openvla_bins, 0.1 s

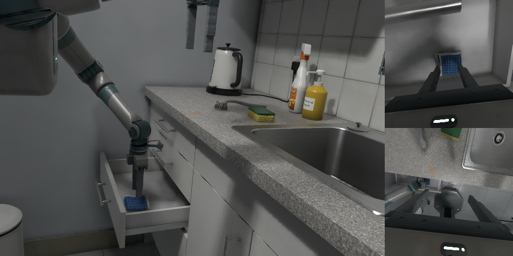R 17 -240 954, -9 96 27, 37 28 -89, 128. L -227 257 1335, -8 96 27, 37 28 -88, 56. Camera 1168, 9 -96 -27

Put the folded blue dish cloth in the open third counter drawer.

128 128 128 128 128 128 255 128 123 129 128 128 128 112
